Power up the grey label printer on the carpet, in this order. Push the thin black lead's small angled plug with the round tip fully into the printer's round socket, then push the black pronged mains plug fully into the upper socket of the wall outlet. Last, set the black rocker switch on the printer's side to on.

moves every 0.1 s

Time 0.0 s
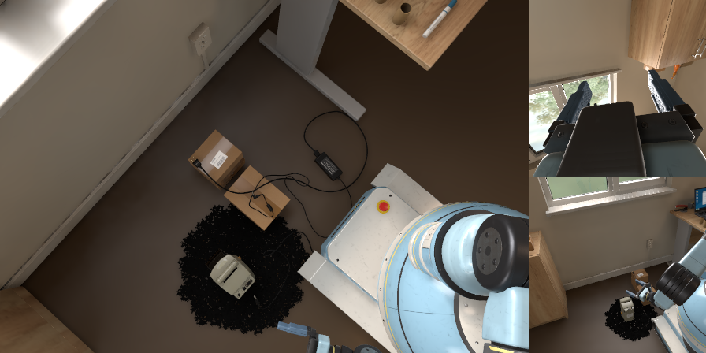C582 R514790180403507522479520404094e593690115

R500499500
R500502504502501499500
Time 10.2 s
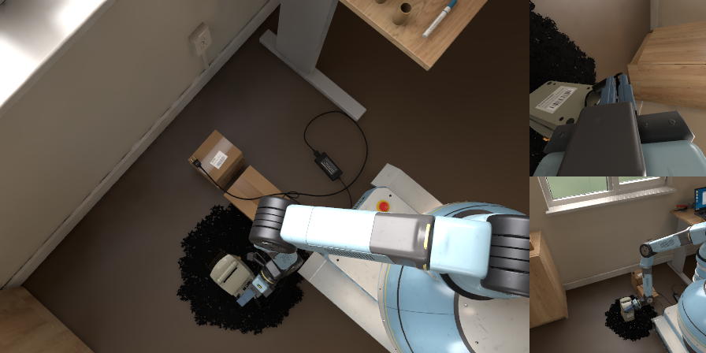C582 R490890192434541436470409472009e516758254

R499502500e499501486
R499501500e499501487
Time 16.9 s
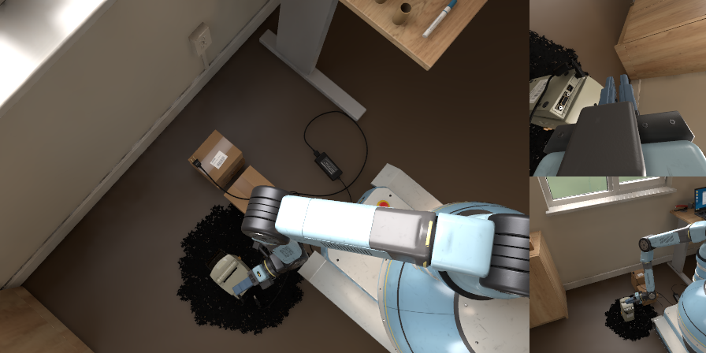C582 R486875204420531448464407499010e511750259

R491488522488515499503
R491489524488515499500
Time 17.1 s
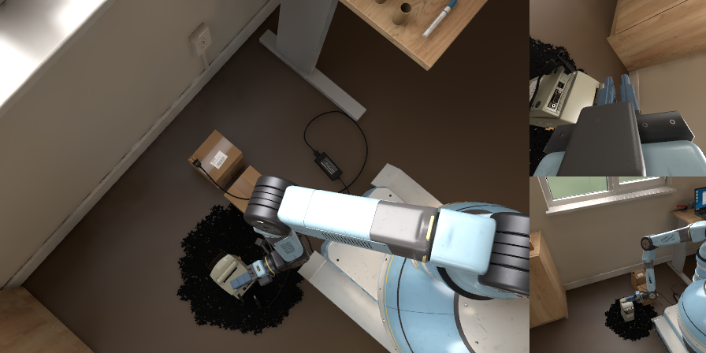C582 R484873209415528455464408511013e513751265

R492490524488515499503
R492491526488515498500
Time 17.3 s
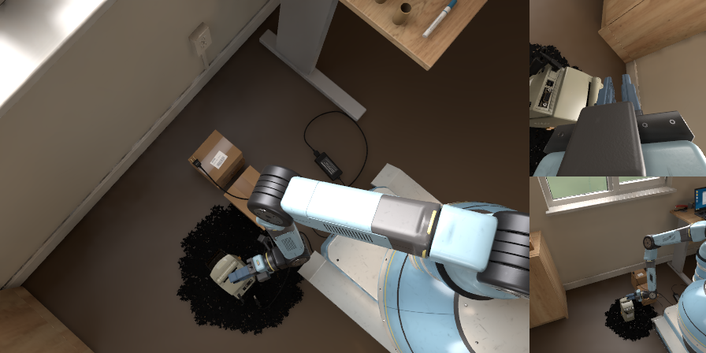C582 R482871213412525460464409521016e515752270

R491491528488514498503
R490492530489514499500
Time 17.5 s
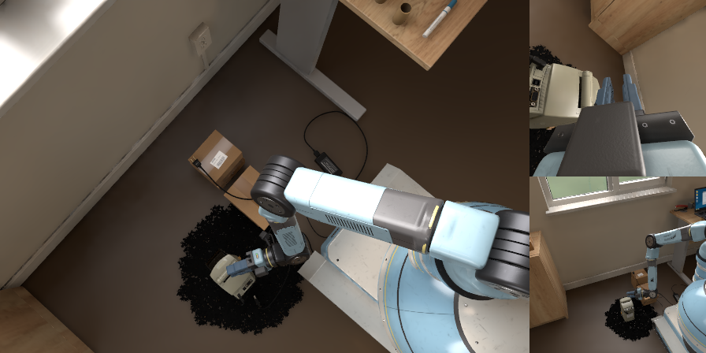C582 R481870219408524468466412532019e518752276

R490493530489515499503
R490493532488515499500
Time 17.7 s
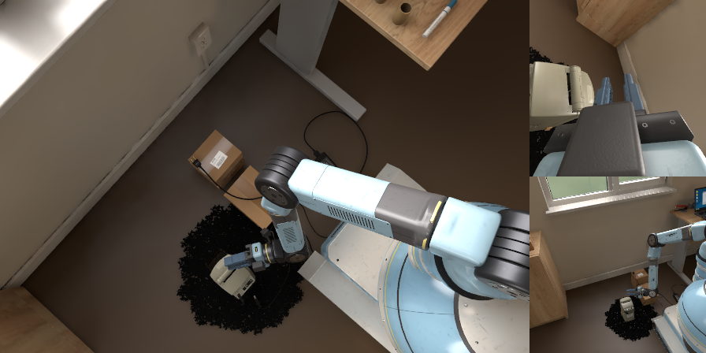C582 R478868227405522478470416546022e520753281

R489493533488515499503e516503529
R489494534488515498500
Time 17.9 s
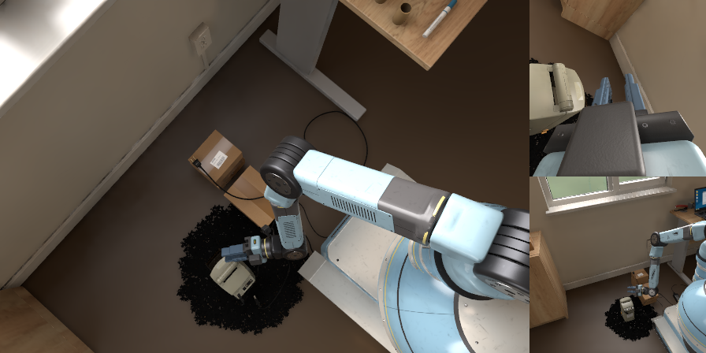C582 R476867233403521484474420554025e524754287

R490496535488515498503
R490496535489515499500
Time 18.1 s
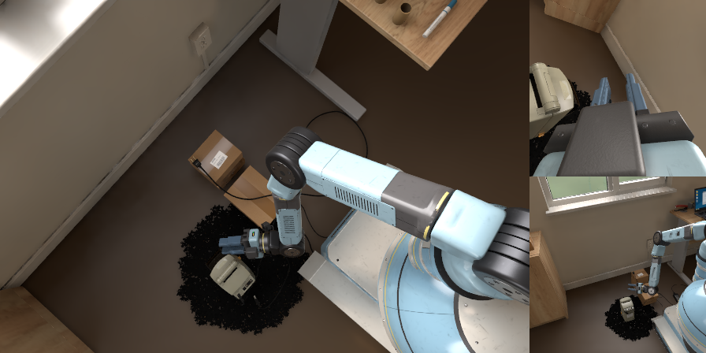C582 R474867240403521493479425563028e527754293

R489497535489515499503
R489497535488514498500e505496512
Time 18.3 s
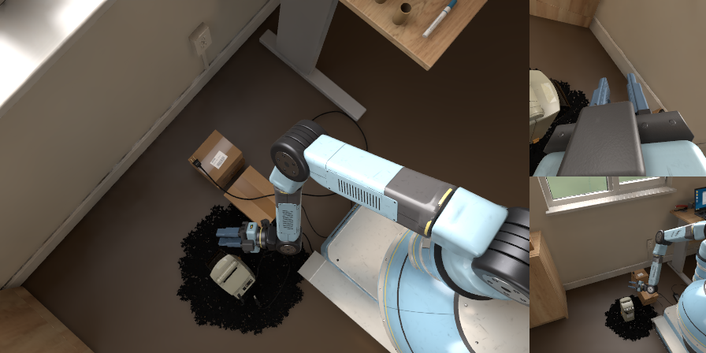C582 R472866250403522504488433573031e530754297

R490498536488514498503e501493509
R490498536489515499500
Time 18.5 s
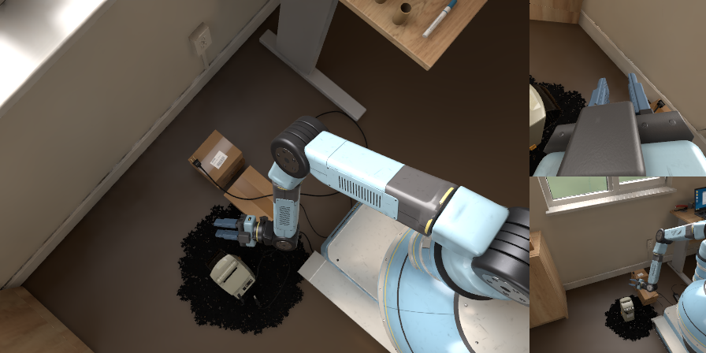C582 R470866257404524512495440580034e530753299

R490499536489515499503e507497513
R490500535488515498500e502494509
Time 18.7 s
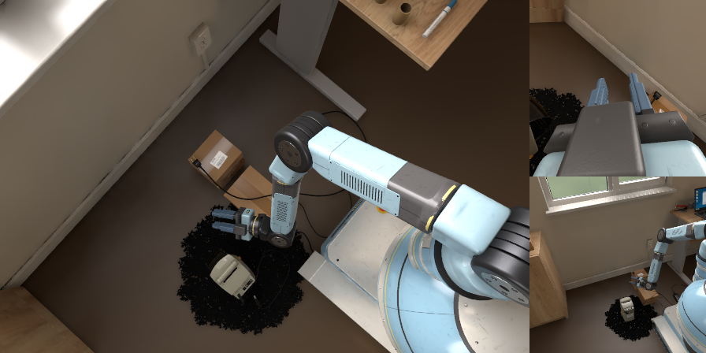C582 R468866263405525519502445583037e532752302

R489501535488515498500e496490504
R490501534488515498500e500493507
